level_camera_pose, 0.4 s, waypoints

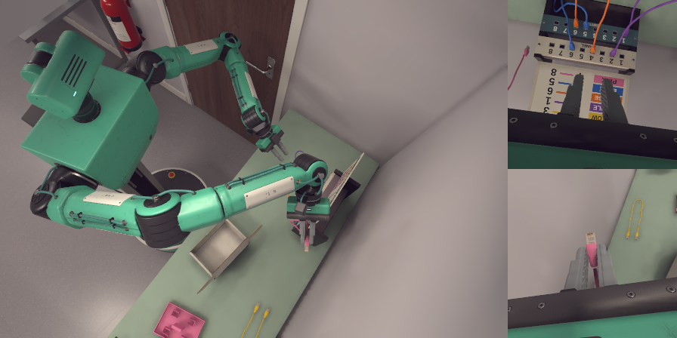R 183 818 105, 7 67 -74, -97 21 11, 12. L 165 1086 476, 62 63 -48, 61 0 79, 23. Base. Camera 1396, 4 93 36, 100 -4 0
R546705276507567426403521511012 L541772369562563452561500579023 B500500500

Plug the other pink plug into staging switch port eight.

R544708301536560429407514465000 L541772369561563452561500579023
